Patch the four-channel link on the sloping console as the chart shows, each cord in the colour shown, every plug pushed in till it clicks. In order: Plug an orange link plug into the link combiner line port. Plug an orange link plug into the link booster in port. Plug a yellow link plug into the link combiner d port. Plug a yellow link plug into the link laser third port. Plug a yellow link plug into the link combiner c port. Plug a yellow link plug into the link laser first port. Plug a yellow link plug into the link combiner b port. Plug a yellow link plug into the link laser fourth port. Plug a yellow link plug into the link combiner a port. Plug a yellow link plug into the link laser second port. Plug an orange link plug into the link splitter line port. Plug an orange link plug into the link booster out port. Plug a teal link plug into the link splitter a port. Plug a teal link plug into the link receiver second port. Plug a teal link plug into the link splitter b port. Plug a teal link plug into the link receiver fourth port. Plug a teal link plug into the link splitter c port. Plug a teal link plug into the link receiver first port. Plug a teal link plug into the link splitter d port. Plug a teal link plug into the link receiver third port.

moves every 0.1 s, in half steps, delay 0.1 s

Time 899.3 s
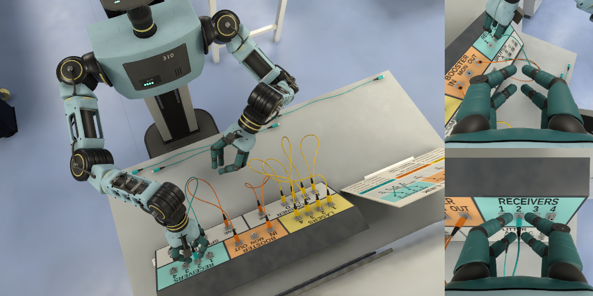C567 R472721268519588457408501461017t519483631i519517631m481511629r481488630e399704325 L491702321447565445427499568007t519512630i519489629m481489629r481511629e542722399

R439376599484458491500m500505502r500496501 L352562555486528520500
R413394585483442489500r500497501 L352566555486528520500
R388420562485428486500 L356572556486528520500
R365452532487416486500 L360578559486526520500
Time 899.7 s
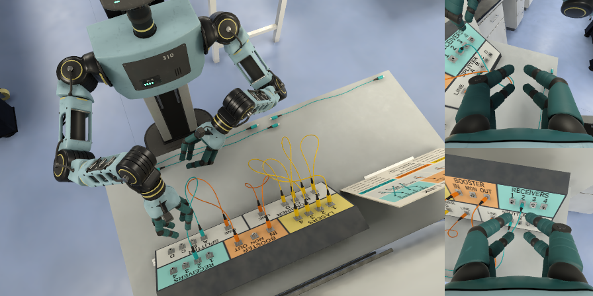C567 R465704281531583454416502446019t519482631i519518631m481516630r481484630e386703323 L470711329435555448436497577014t519515631i519485631m481485631r481515631e535735404

R355474508488412485500m500501500 L365584562486526520500
R354490493490414484500 L372592563486526520500
R360496487490418484500 L382602564485524518500
R386498489491432486500 L403614555488520515500
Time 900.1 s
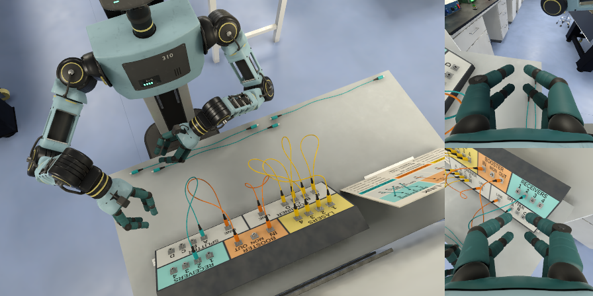C567 R445696286555577468448502415019t519482631i519518631m481517631r481483631e363708328 L447723338422544455448498586014t519515631i519485631m481485631r481515631e526746413

R415498492492448490500 L425620545489516512500
R450498496495468493500 L454608531494510508500
R476500498 L479588518
L494556508
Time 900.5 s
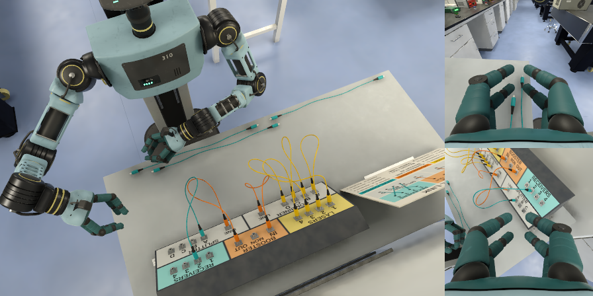C567 R426696284570571488484500401019t519482631i519518631m481518631r481483631e354710333 L430743347414533461459500591014t519515631i519485631m481485631r481515631e521751425

L499530504
hold
hold
hold
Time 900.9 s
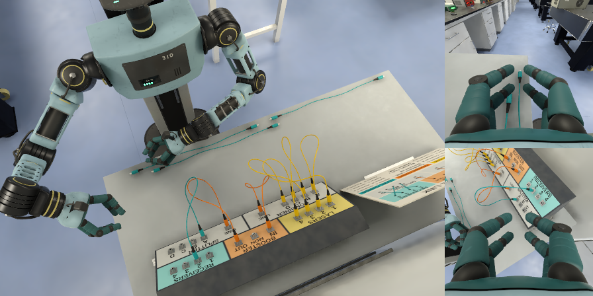C567 R425696284571570490486500401019t519482631i519518631m481518631r481483631e353710334 L429750347414533462459500591014t519515631i519485631m481485631r481515631e521752428

R501498504
hold
hold
R504498505 L503498503
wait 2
L503498503
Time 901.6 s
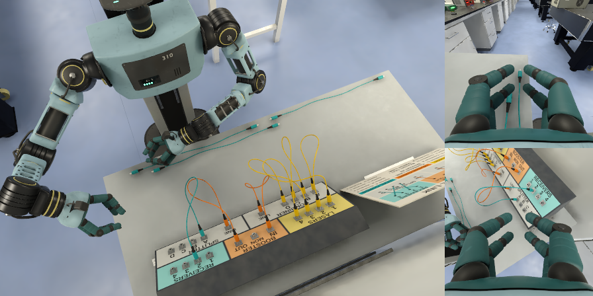C567 R425696284570570490486500401019t519482631i519518631m481518631r481483631e353710334 L430750348414533462459500591014t519515631i519485631m481485631r481515631e521752428

hold
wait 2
L501500502 B500497500
B500486500
R499500503 B499472500
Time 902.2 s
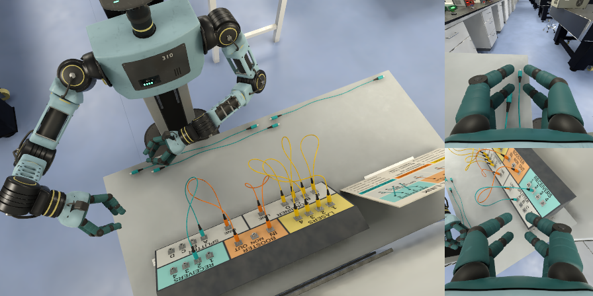C567 R425696284570570490486500401019t519482631i519518631m481518631r481483631e353710333 L430750348414533462459500591014t519515631i519485631m481485631r481515631e521752428

B498463500
B498463500
B499473500
hold
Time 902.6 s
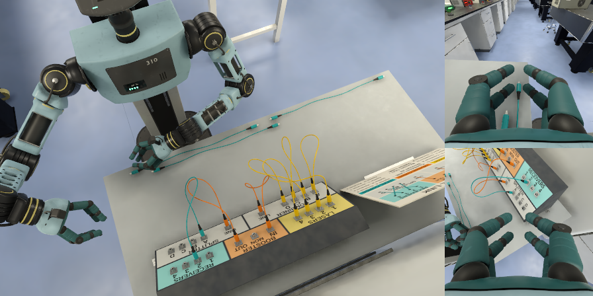C567 R411696279571570490486500401019t519482631i519518631m481518631r481483631e340710329 L416750343414533462459500591014t519515631i519485631m481485631r481515631e508752423

hold
hold
hold
hold
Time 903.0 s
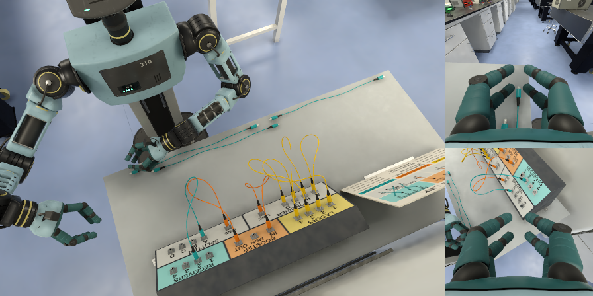C567 R411696279570571490486500401019t519482631i519518631m481518631r481483631e338710328 L415750342413532462459500591014t519515631i519485631m481485631r481515631e506751423

hold
hold
hold
hold
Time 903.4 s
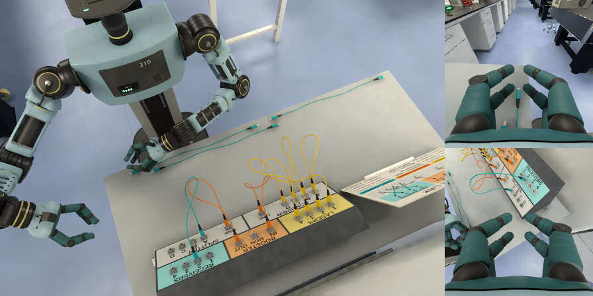C567 R409696279571570490486500401019t519482631i519518631m481518631r481483631e337710328 L413750342414533462459500591014t519515631i519485631m481485631r481515631e505752422

hold
hold
hold
hold
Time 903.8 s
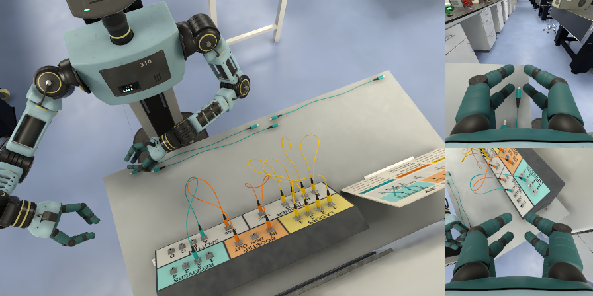C567 R410696279570570490486500401019t519482631i519518631m481518631r481483631e338710328 L414750342414533462459500591014t519515631i519485631m481485631r481515631e505752422

L501502502
L503512501500502500500
L504526501500504500500
L506536500498504501500
L504538501498504501500
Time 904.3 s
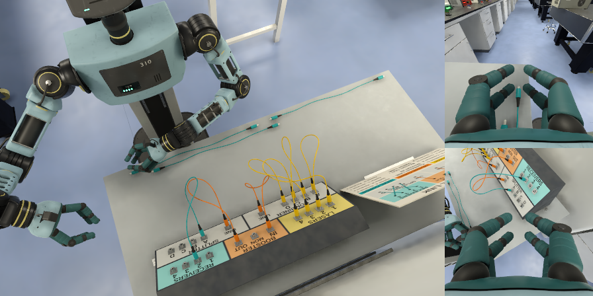C567 R410696279570570490486500401019t519482631i519518631m481518631r481483631e338710328 L414752342413533463460500592014t519515631i519485631m481485631r481515631e506752422

L504528501
L503516503500502500500
hold
hold
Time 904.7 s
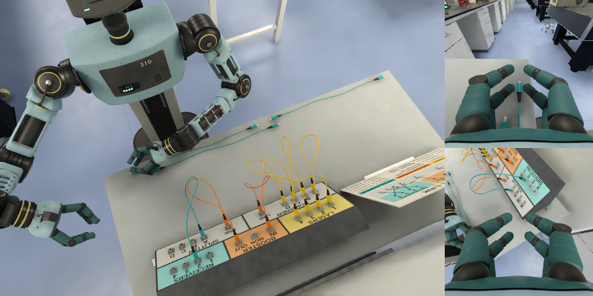C567 R410696279570570490486500401019t519482631i519518631m481518631r481483631e338710328 L415756341413532464462500592014t519515631i519485631m481485631r481515631e506751423

hold
hold
L498512501500502500500
L498524501
L498530501
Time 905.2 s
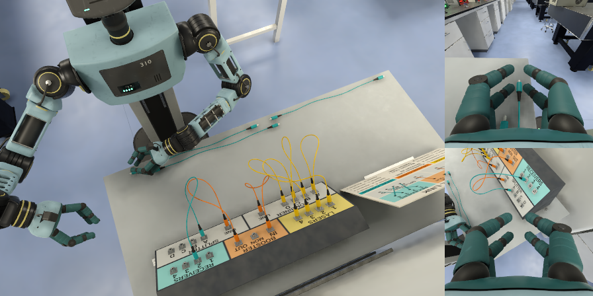C567 R410696279570570490486500401019t519482631i519518631m481518631r481483631e338710328 L415757342412533464462500593014t519515631i519485631m481485631r481515631e506751423

L499530503
L501524502
L501520502
L501514502
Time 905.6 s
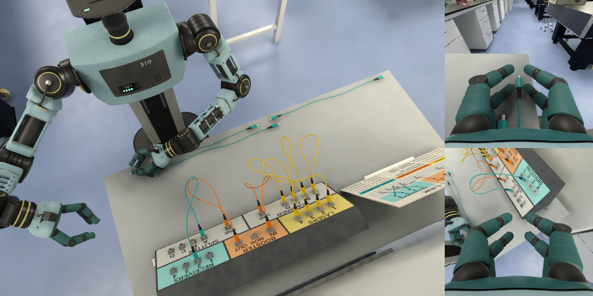C567 R410696279570570490486500401019t519482631i519518631m481518631r481483631e338710328 L414762341412533465463500593014t519515631i519485631m481485631r481515631e506752424

hold
hold
L501502504
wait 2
Lm500516494r500484494
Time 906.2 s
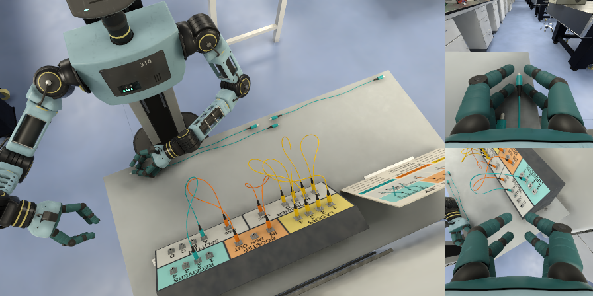C567 R410696279570570490486500401019t519482631i519518631m481518631r481483631e338710328 L414764341412532465463500593014t519515631i519485631m481485631r481515631e506752424

hold
Lm500511495r500488495
Lm500510495r500490495
hold
